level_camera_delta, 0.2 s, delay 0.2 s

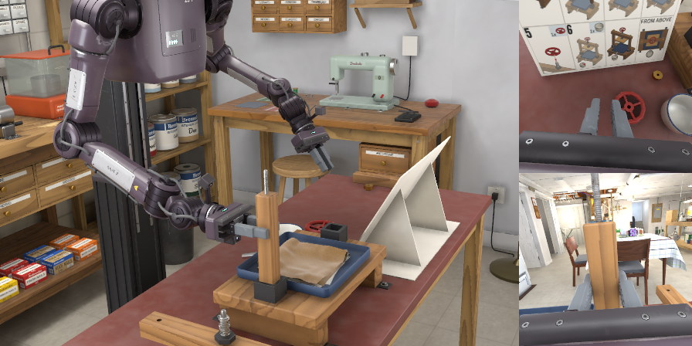R -2 514 1244, 85 0 -52, -52 0 -85, 34. L 177 577 1866, 45 76 -46, -71 0 -70, 16. Base. Camera 1476, -1 30 95, 100 4 0

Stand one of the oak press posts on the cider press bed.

R500499500500500500522 L500500500500500500500 B500500500
